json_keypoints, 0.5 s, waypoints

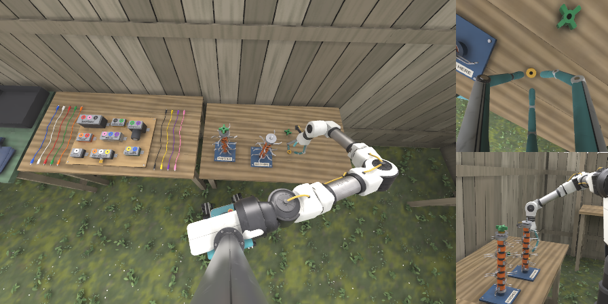R 358 -571 64, 2 7 -100, -27 -96 -7, 42, tips 0 -27 199, 24 14 199, -24 14 199. Base. Camera 46 -28 1164, 35 -9 -93, -27 -96 -1
{"arm": {"points": [355.1, -579.9, 183.3, 366.1, -541.6, 65.9, 349.0, -601.3, 61.3], "thumb": [0.0, -27.3, 199.3], "index": [24.2, 14.0, 199.3], "middle": [-23.7, 13.9, 199.2]}, "base": [0.0, 0.0, 0.000]}

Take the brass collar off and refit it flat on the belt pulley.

{"arm": {"points": [358.4, -574.2, 174.7, 366.6, -543.6, 54.8, 350.1, -604.1, 54.6], "thumb": [0.0, -27.6, 199.3], "index": [23.6, 13.3, 199.8], "middle": [-23.4, 13.5, 199.5]}, "base": [0.0, 0.1, 0.000]}
